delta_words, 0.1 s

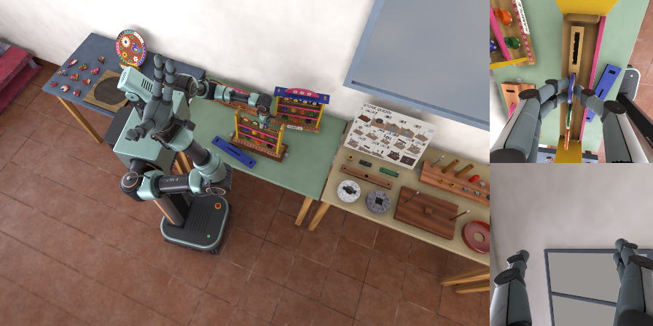R -188 466 361, 14 -93 -35, 38 -28 88, 126, tips 0 -75 146, 12 74 147, -12 74 147. L 72 1551 1003, 3 100 7, -38 8 -92, 5, tips 0 11 146, 12 -10 147, -12 -11 146. Base. Camera 2553, -2 90 44, 100 3 0

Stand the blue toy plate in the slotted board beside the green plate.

R right 1i500500500m500500500 L up 20 away 2 tipaway 0 open 10t500509500i500492499m500492500 B500500500
